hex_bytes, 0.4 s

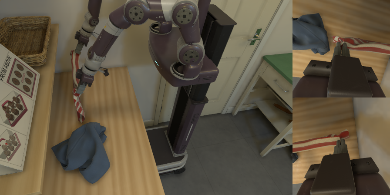R -368 690 1031, -47 88 -12, -24 1 97, 2. L -279 694 699, -45 88 -13, -26 1 97, 8. Base. Camera 1755, 5 72 69, 100 -7 0

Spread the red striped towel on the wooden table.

5848068917F871E7F7F285877FE89D80571C801EB3800800800
